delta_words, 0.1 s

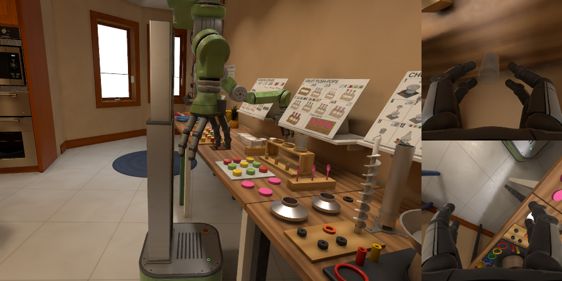R -3 177 622, 0 100 0, 65 0 76, 126, tips 18 -74 147, 18 74 147, -18 74 147, -18 -74 147. L 519 316 1520, 21 98 -6, 1 6 100, 56, tips 19 36 146, 18 -36 146, -18 -36 146, -18 35 146. Base. Camera 415, 1 24 97, 100 -5 0

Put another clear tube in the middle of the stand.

R right 0i500500500m500500500 L right 3 away 1 tipaway 0 open 1t500500500i500500500m500500500r500500500 B500500500
